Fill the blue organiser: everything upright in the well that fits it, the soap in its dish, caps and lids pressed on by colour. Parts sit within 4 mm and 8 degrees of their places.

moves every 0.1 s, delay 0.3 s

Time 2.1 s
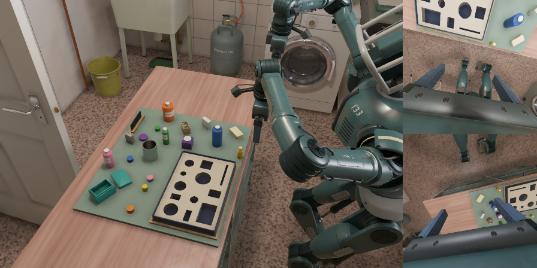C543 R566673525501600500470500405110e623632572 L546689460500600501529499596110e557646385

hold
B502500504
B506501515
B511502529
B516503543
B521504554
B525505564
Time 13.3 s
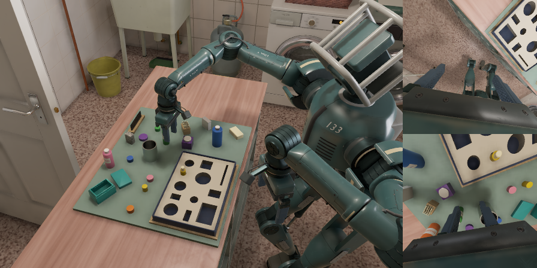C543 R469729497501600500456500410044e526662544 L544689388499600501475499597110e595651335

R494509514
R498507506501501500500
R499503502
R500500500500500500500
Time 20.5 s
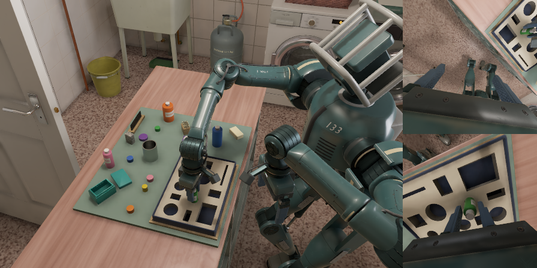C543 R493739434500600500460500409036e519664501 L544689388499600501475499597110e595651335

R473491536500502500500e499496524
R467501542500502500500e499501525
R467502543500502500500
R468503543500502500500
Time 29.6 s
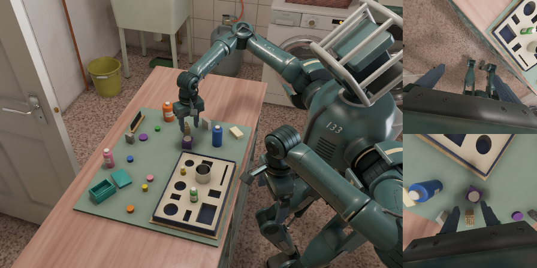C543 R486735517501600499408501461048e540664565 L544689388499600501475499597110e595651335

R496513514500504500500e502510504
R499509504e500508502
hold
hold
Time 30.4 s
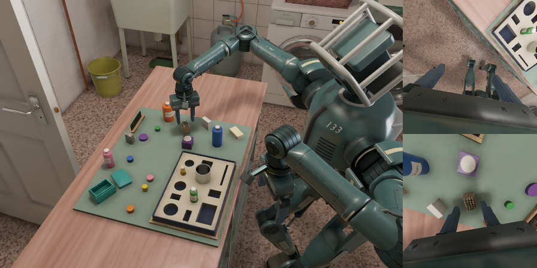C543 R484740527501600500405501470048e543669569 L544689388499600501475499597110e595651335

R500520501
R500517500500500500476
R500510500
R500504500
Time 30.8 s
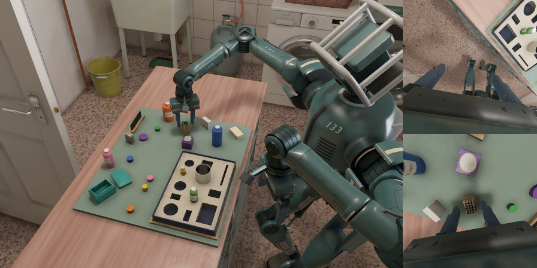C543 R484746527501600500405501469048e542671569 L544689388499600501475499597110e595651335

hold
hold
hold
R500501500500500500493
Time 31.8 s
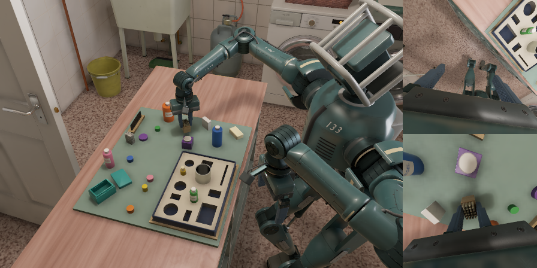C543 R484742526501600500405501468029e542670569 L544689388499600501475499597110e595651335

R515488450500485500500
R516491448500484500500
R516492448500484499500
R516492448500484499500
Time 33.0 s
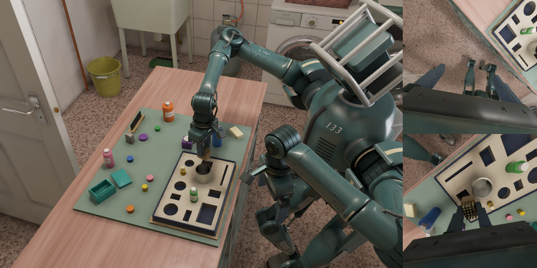C543 R504725463501600501447501415029e524656534 L544689388499600501475499597110e595651335

R512519460499487500500e493508462
R507533476499491500500
R503536489499495500500
R500529496500498500500
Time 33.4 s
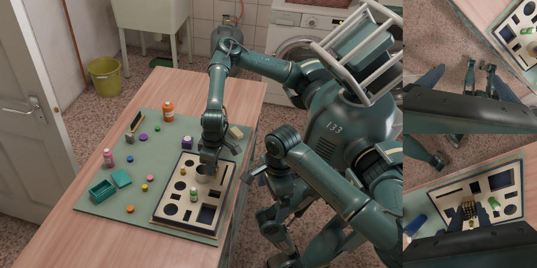C543 R510728443501600501467501406029e520657515 L544689388499600501475499597110e595651335

R499517499500499500500
R500507501
hold
hold
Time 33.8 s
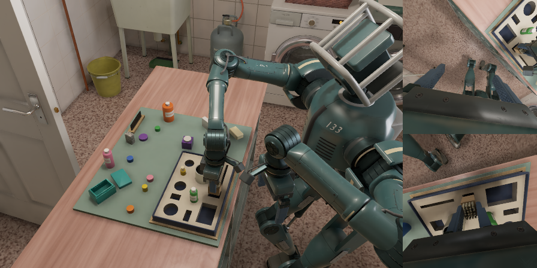C543 R511740440501600501472501404029e518663511 L544689388499600501475499597110e595651335

hold
R500501500
R500502500
R500504500
R500505499
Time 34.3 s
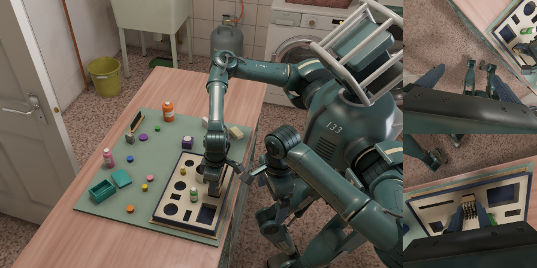C543 R511741440501600501472501404029e518664511 L544689388499600501475499597110e595651335

R500505500
R500505500
R500506500
R500506500
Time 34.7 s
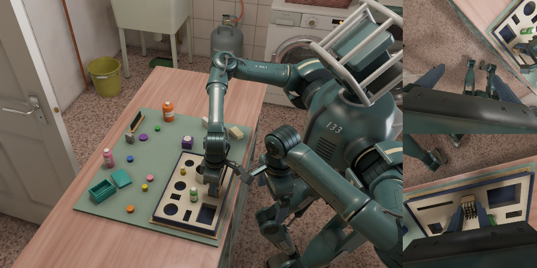C543 R511743440501600501472501404029e518665511 L544689388499600501475499597110e595651335

R500506500
R500506500
R500506500
R500505500
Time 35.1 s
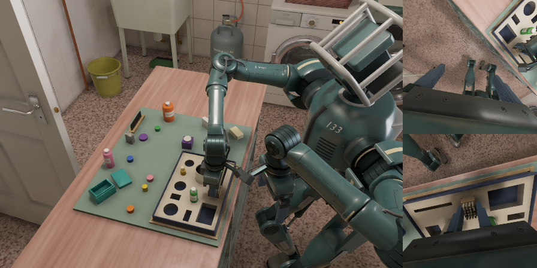C543 R511745440501600501472501404029e518666510 L544689388499600501475499597110e595651335

R500504500
R500503500
hold
hold
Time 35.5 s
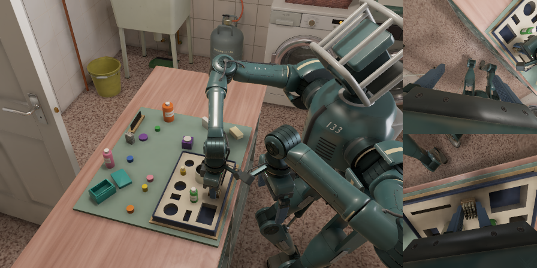C543 R511747440501600501472501404029e518667510 L544689388499600501475499597110e595651335

R500500500500500500511
hold
hold
hold
hold
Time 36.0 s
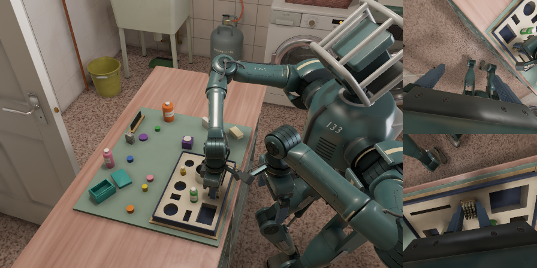C543 R511748440501600501472501404035e518667510 L544689388499600501475499597110e595651335

hold
R500489501
R500476504500501500500
R499464512499503499500
R499460522499504498497e507478526
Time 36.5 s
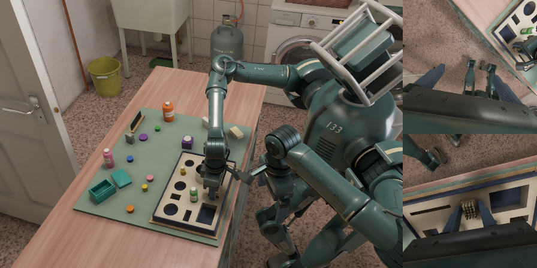C543 R511746440501600501472501404040e518667510 L544689388499600501475499597110e595651335

R498465534499506498500
R498474544499508497500
R498484551499509496500
R497492553499510496500
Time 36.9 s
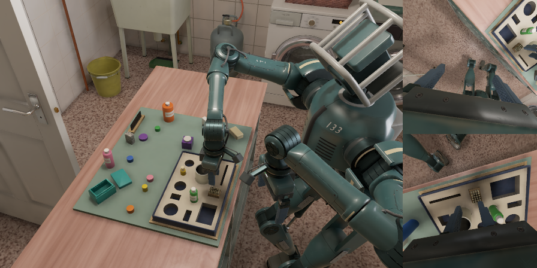C543 R510729451503600499465500406037e521658522 L544689388499600501475499597110e595651335

R497497553499510496500e518503548
R497500553499510496500
R497501554499509497500
R497502555499509497500
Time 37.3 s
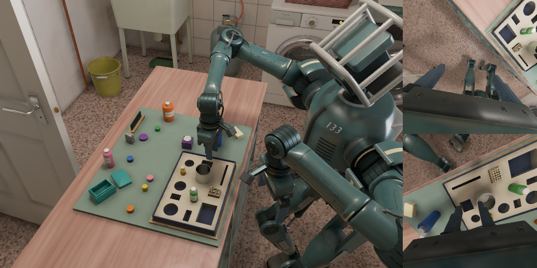C543 R509726471508600496453500412037e527658544 L544689388499600501476499597110e595651335

R497502554498510497500
R496502554498510497500
R496502553498509497500e531512531
R496503553498509497500
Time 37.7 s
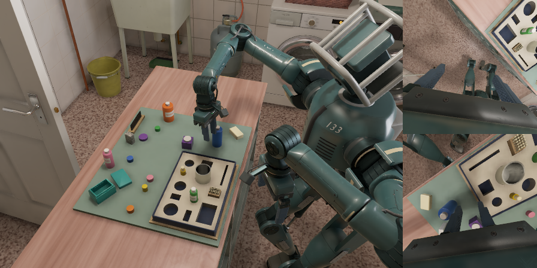C543 R508726498512599491439500421037e539664564 L544689388499600501475499597110e595651335

R497506552498510497500
R497511551498510497500
R497518545498508497500
R497523536499506498500
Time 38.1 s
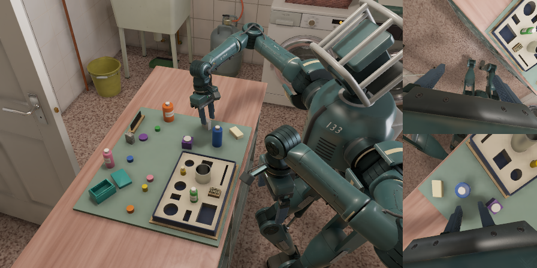C543 R506728520515598485428500430037e553671577 L544689388499600501475499597110e595651335

R498524521500504499500
R499520508500502500500
R500511501
hold
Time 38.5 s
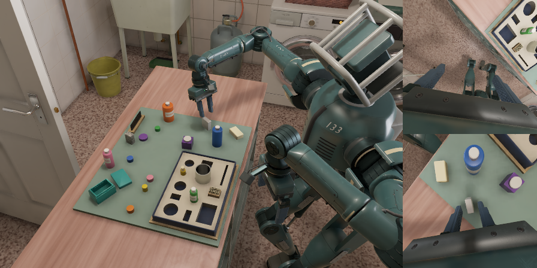C543 R505737533516597482423501436037e560676582 L544689388499600501475499597110e595651335

hold
hold
R499509500
R500518500
R500520500
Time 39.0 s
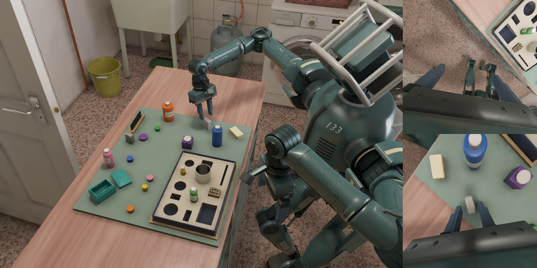C543 R505740534516597482423501437037e560677582 L544689388499600501475499597110e595651335

R500517500500500500477
R500510500
R500504500
hold
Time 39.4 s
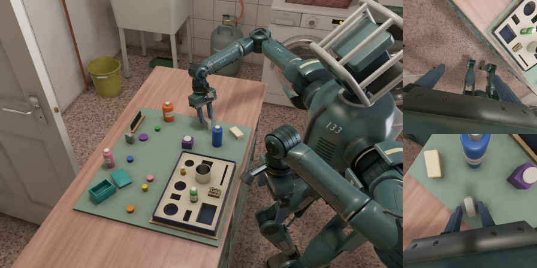C543 R505746534516597482423501436037e559678582 L544689388499600501475499597110e595651335

hold
hold
R500500500500500500495
hold
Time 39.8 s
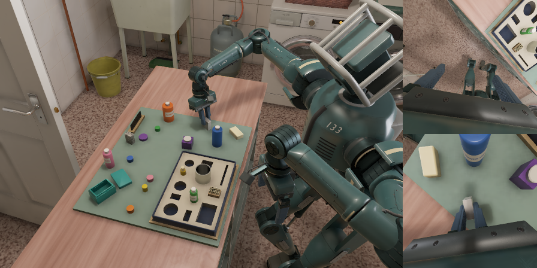C543 R505748534516597482423501437017e559678582 L544689388499600501475499597110e595651335

hold
R500490496
R499479490500501500500
R496474476500504500500e490490494
R495475462500508500500e482485489
R493478453500511500500
R493483450500512500500
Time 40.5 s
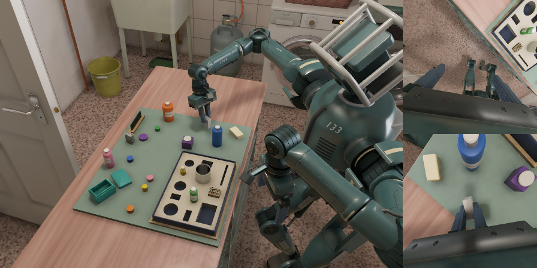C543 R504740526515597481420501440017e557676581 L544689388499600501475499597110e595651335

R492486448499513500500
R492488447499513500500e472484474
R492489447499513500500
R492489447500513500500
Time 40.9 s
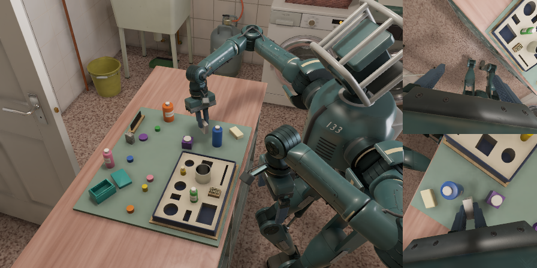C543 R501733504511597479410501456017e546670573 L544689388499600501475499597110e595651335

R493489447500513500500
R492489447499513500500
R492489447499513500500e479484462
R492489447499512500500
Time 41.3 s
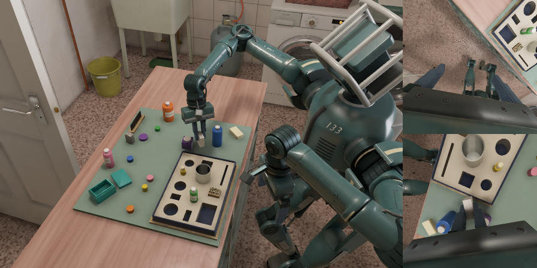C543 R498728484508597478404501471017e534663559 L544689388499600501475499597110e595651335

R493489448500512501500
R493490448500513501500
R492490447500513500500
R492490447499513500500
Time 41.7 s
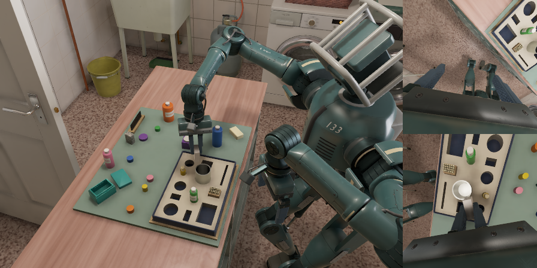C543 R495723458503597477400501492017e526657541 L544689388499600501475499597110e595651335

R492494447499513500500
R492501448500512500500e497497449
R493513450500512500500
R493524457500511501500
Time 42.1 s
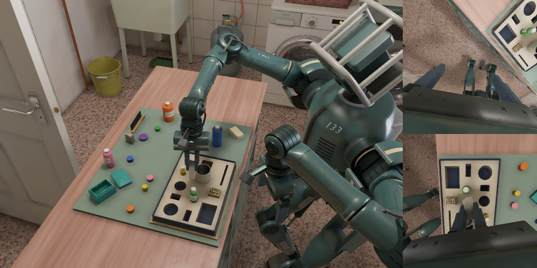C543 R492720438499597477400501509017e521655520 L544689388499600501475499597110e595651335

R494534469499508501500
R496539482499506501500
R497534493
R499523498500501500500
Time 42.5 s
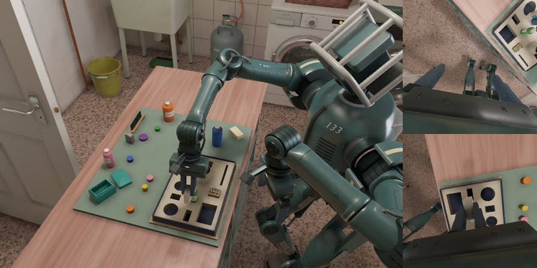C543 R489731419495597477403501526017e521660500 L544689388499600501475499597110e595651335

R500512501
R500504501
hold
hold
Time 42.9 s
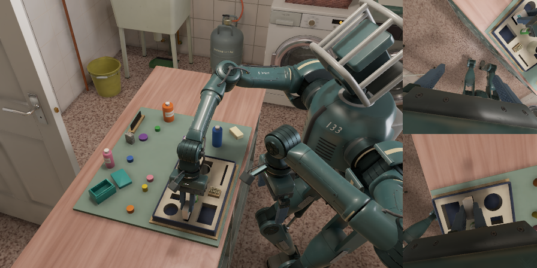C543 R489740418494597477404501528017e520665497 L544689388499600501475499597110e595651335

hold
R500502500
R500503501
R500504501
R500505500
R500506500
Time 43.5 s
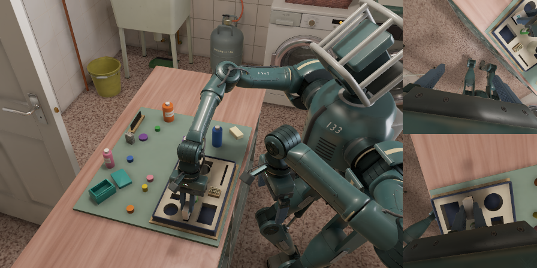C543 R488741418494597477404501528017e520666497 L544689388499600501475499597110e595651335

R500506500
R500506500
R500506500
R500505500
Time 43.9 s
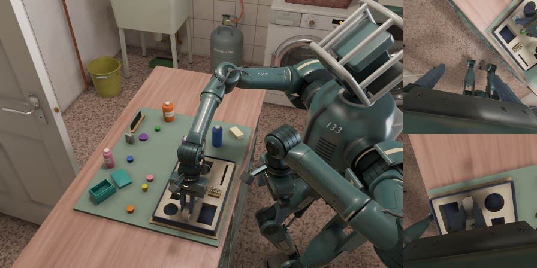C543 R488743418494597477404501528017e519667497 L544689388499600501475499597110e595651335

R500505500
R500506500
R500506500
hold
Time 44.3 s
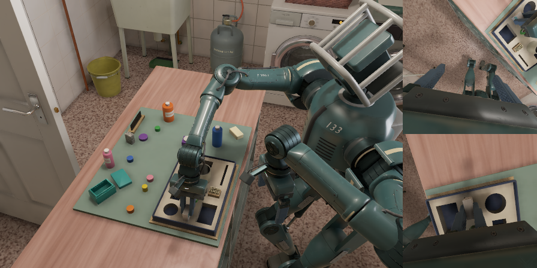C543 R488746418494597477404501528017e519668496 L544689388499600501475499597110e595651335

R500501500
hold
hold
R500500500500501500512
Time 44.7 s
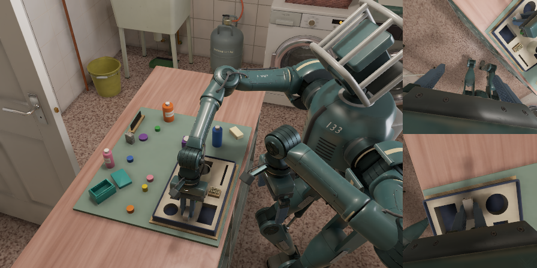C543 R488747418494597477404501528017e519669496 L544689388499600501475499597110e595651335

hold
hold
hold
hold
hold
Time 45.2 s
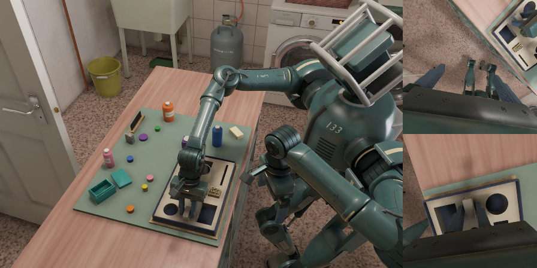C543 R488747418494597477404501528029e519669496 L544689388499600501475499597110e595651335

R500488500
R500474501
R500460505501499500500
R501455512502499500529
R500464528503499499500
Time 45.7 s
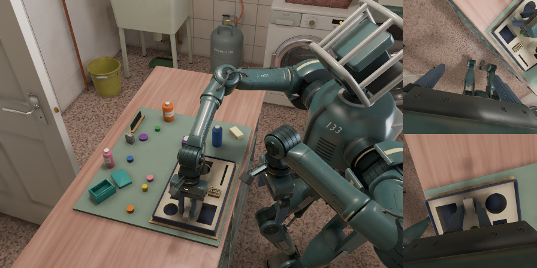C543 R489740418494597477404501528029e519666497 L544689388499600501475499597110e595651335

R499480544503498499500e502481536
R498496554504498499500
R498505556504499498500
R498508557505499498500
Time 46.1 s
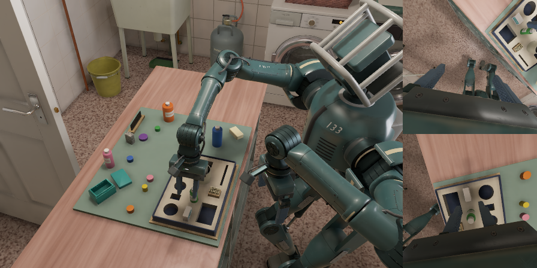C543 R488727432495598481403500526053e521657507 L544689388499600501475499597110e595651335

R498508557505498499500
R499508556505498499500
R499509557504498499500e510500538
R498508556504498499500
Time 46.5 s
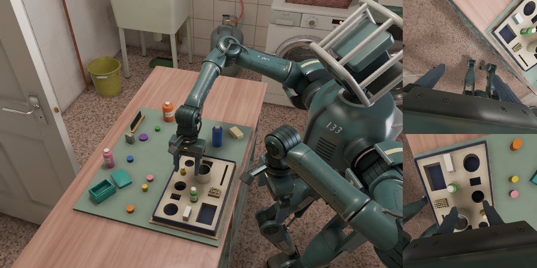C543 R487730454497599487403500524058e522656526 L544689388499600501475499597110e595651335

R498508556505499499500
R498508557505499499500
R499508556504498498500
R499509552504498499500e515514532
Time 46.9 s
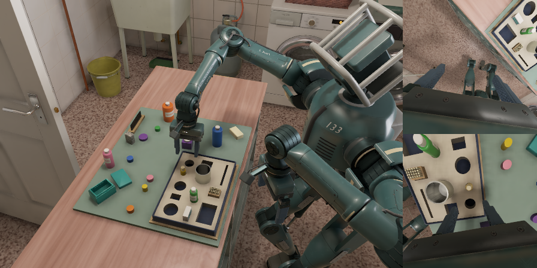C543 R487733479498600493402500522058e527657543 L544689388499600501475499597110e595651335

R499511546504499499500e513514526
R499513531503500499500
R499513517
R500508507
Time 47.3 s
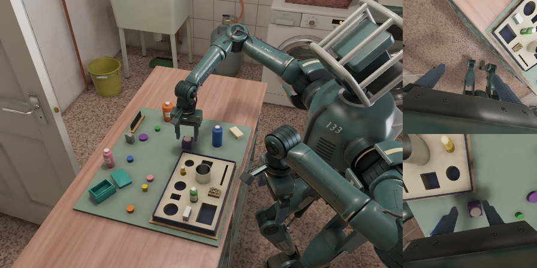C543 R486738503501600499402501520058e533662557 L544689388499600501475499597110e595651335

R500503502501500500500
hold
hold
R499508500
